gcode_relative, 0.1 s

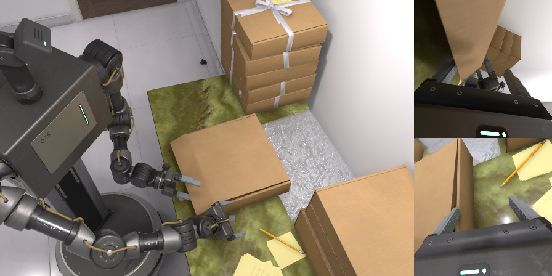R 611 174 83, 31 68 -67, 81 -56 -20, 110. L 435 187 106, 94 28 -19, 15 17 98, 100. Camera 844 -375 1491, -29 47 -83, 86 50 -2

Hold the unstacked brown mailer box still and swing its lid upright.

T2 G91 G1 X-0.7 Y-0.6 Z0.4 A0.0 B0.0 C0.0 S94.9
